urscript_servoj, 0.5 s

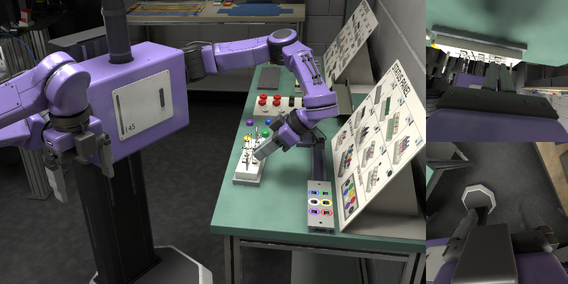R joints 158 79 55 120 -6 -145 100, 361 -339 202, 0 0 -100, 0 -100 0, 94. L joints 105 41 71 89 4 -117 -68, 427 131 71, -62 -33 -71, 47 -88 0, 10. Torso joints 655. Camera 1029 -677 672, -60 63 -49, 74 67 -4
servoj([2.7502, 1.3813, 0.9563, 2.0965, -0.1062, -2.5277, 1.7414]) # right
rq_move(0) # right
servoj([1.8328, 0.7139, 1.2405, 1.5501, 0.0626, -2.0481, -1.1908]) # left
rq_move(227) # left
set_torso([0.655])

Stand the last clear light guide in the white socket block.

servoj([1.8288, 0.7141, 1.2398, 1.5500, 0.0584, -2.0439, -1.1959]) # left
rq_move(187) # left
